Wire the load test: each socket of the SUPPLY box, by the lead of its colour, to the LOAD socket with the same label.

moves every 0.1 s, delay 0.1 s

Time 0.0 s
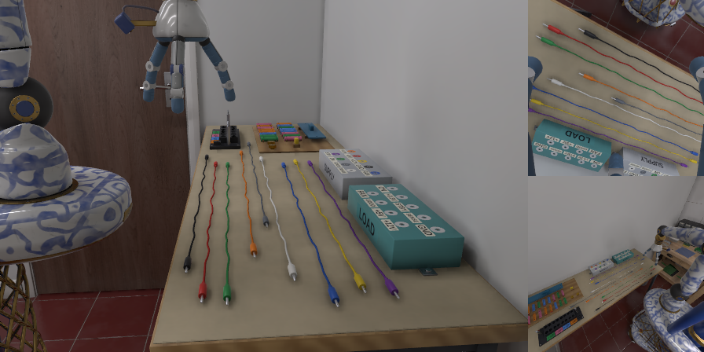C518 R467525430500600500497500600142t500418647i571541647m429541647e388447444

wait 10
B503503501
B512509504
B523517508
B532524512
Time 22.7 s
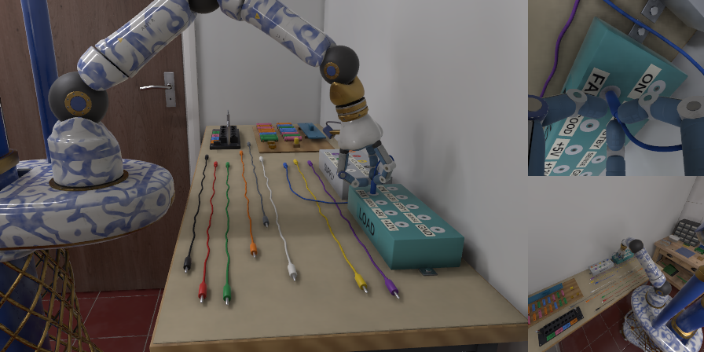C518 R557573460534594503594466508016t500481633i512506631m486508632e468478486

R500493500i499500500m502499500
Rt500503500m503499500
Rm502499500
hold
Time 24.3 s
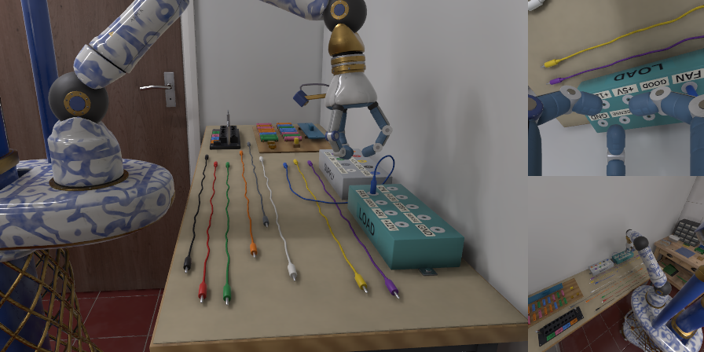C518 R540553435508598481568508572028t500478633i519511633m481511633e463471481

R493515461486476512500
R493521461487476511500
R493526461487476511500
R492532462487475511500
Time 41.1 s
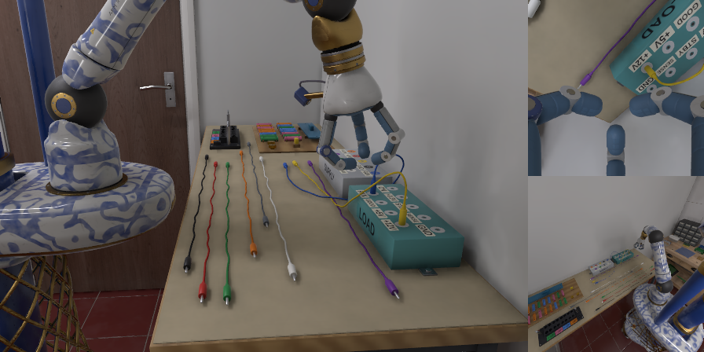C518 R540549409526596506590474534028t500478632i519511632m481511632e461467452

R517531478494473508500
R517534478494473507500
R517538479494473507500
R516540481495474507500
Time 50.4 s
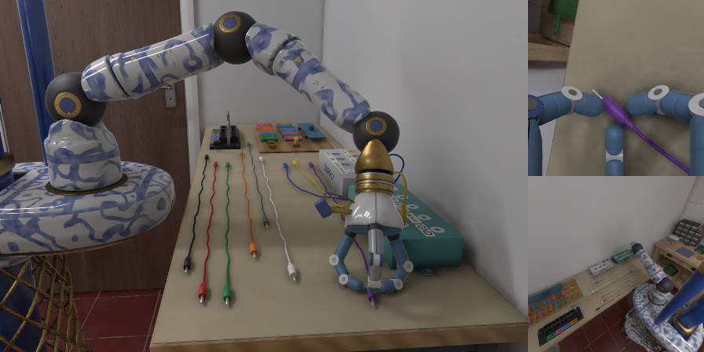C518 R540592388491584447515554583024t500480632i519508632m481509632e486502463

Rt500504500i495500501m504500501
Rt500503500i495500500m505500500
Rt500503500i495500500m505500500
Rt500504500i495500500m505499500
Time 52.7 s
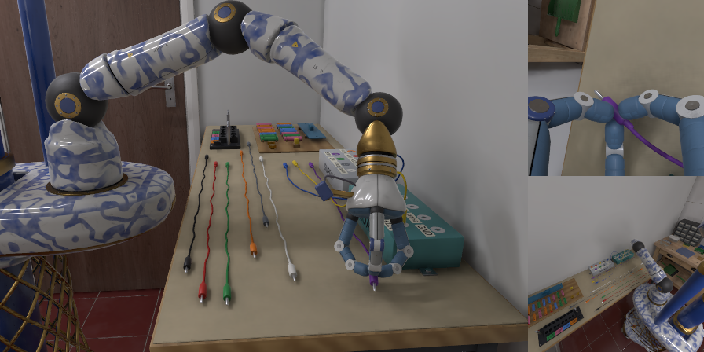C518 R540583388491586450520551584008t500489630i511505632m488505632e484496461

R512449519513517485500e485474493
R516453526515518484500i491498494
R520460532515519483500t500500501
R523466536516520483500
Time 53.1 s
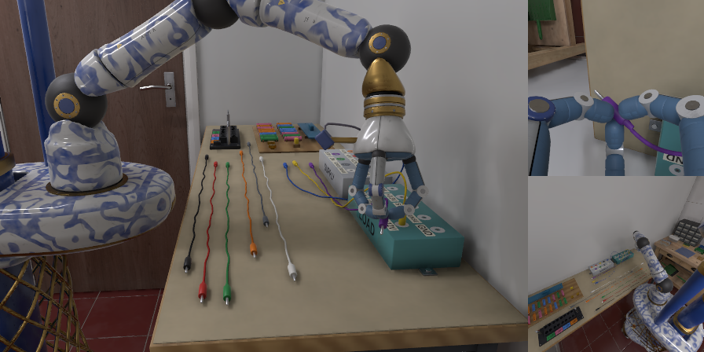C518 R544563396500594467548529583008t500489630i511505632m488506632e477485458

R524473538516520483500
R524480538516520482500
R523488539516520482500
R523494540516519482500
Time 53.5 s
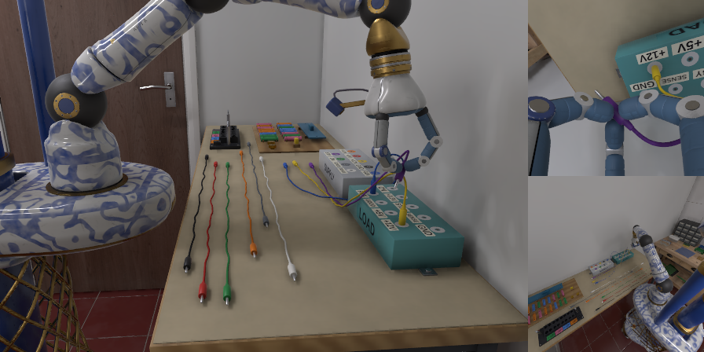C518 R555551412517598487574496567009t500489631i511505632m488506632e473478459

R524502539516519482500
R524510539516520482500m509498495
R523519539516520482500e495495513
R520526536515519483500i491499494
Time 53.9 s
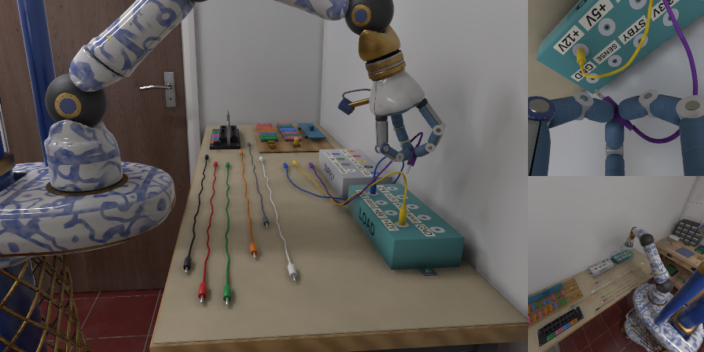C518 R565551430540591501584462539009t500489631i511505632m488506632e469474463

R514532525512515486500
R508534514508511490500
R502530506505507494500t500503498i492497495m508497495
R500523502503503496500
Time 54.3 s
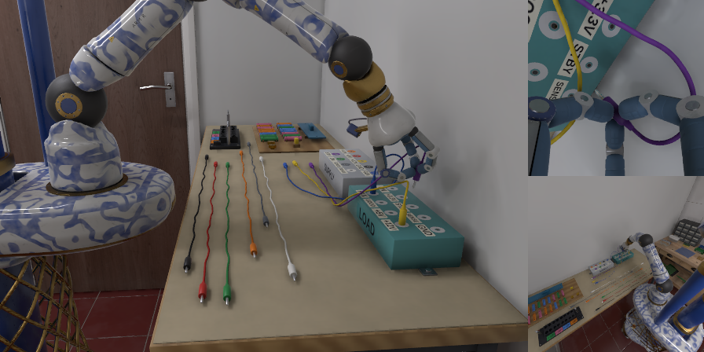C518 R572563441558581505580441511009t500489631i511505632m488506632e469474464

R499512500501501498500
R499504499t500502500
hold
hold
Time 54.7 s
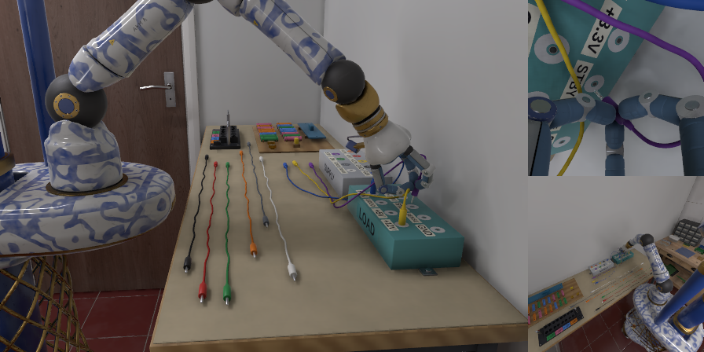C518 R572569442561579505579438507007t500491629i512505632m488506632e470475461

hold
hold
Rm509496495
hold
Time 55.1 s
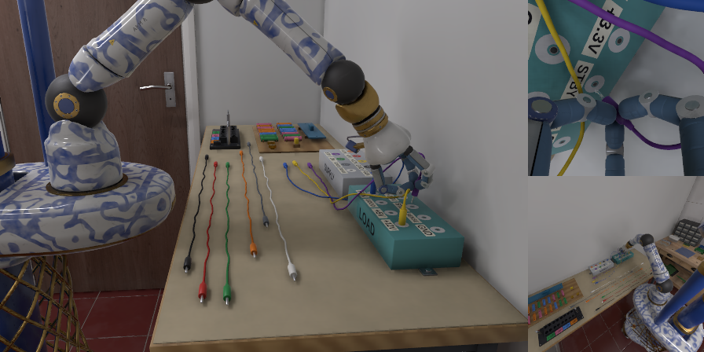C518 R572569442561579505579438507007t500491629i512505632m488506632e470475461

hold
hold
hold
hold
R501502501
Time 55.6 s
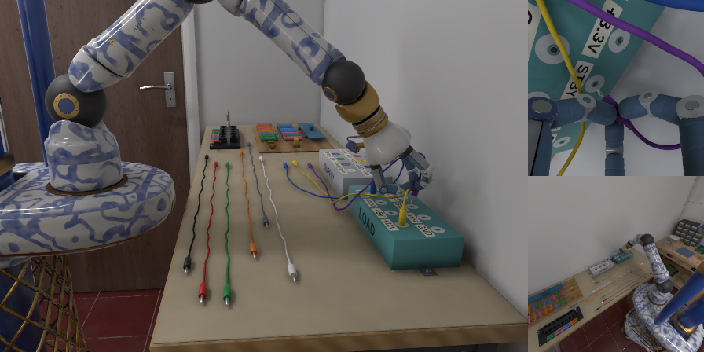C518 R572569442561579505579438507007t500491629i512505633m488505633e470475461

R502504501
R502504500
R501504500
R500503500
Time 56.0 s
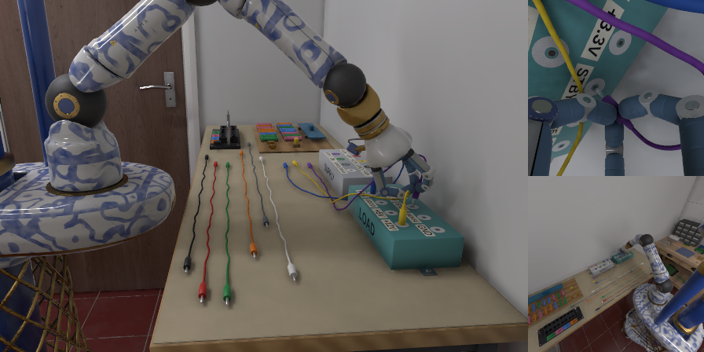C518 R573571442561579505579439507007t500491629i512505633m488505633e471476460

R499503500500500501500
R499502500500500506500
R499500500500500511500
R498499500499500513500t500501500i491497494
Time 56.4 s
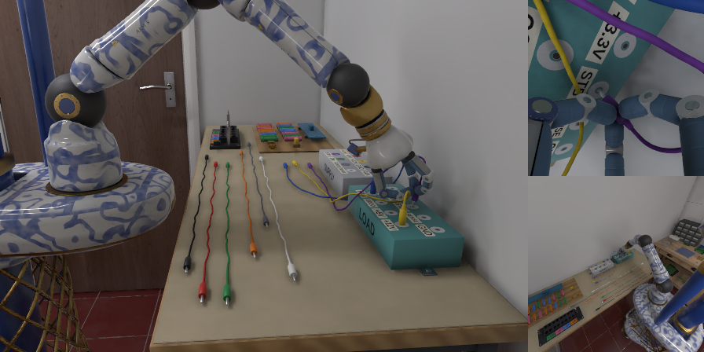C518 R572572442557582506582443507007t500491629i512505633m488505633e472477462

R497498500498500514500
R497499500499500514500
R498499499499500513500
R498500499499500508500t500501500
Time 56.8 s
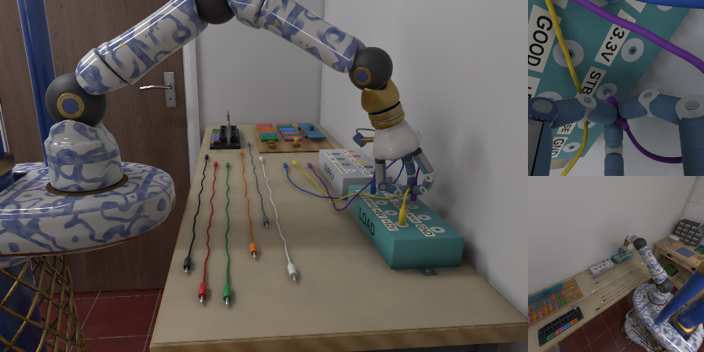C518 R571572442539592504592461508006t500492630i512505633m488504633e476483468

R499500500i492497495m508498495
Rt500500501i493498496m507499496
hold
Ri492498496
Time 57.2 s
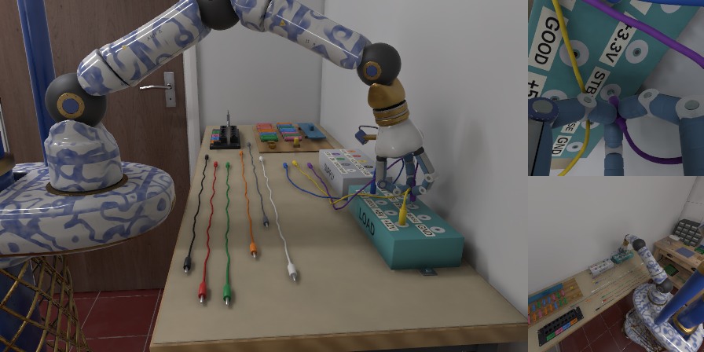C518 R570572442534594503593466508007t500491630i512504633m488504633e478486469

Rt500502498i490497494m510497494
R501500500t500505496i486495491m514495491
Ri486494490m514495490
R501502500t500505497
